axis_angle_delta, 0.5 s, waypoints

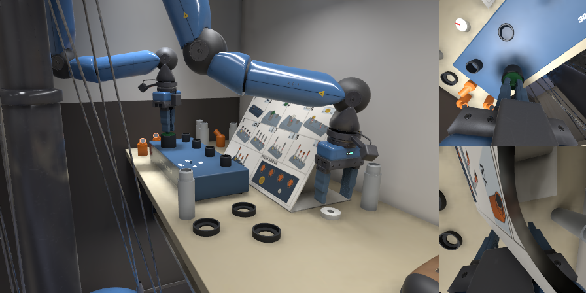R 288 -579 55, 5 8 -100, 89 -45 0, 64. L 299 -3 135, 0 1 -100, -97 -23 0, 13. Base. Camera -394 -816 330, 74 63 -24, 65 -76 1

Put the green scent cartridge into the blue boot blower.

left position: 0.0 0.0 -2.6; gripper: 1.0
base: 0.0 0.0 0.0
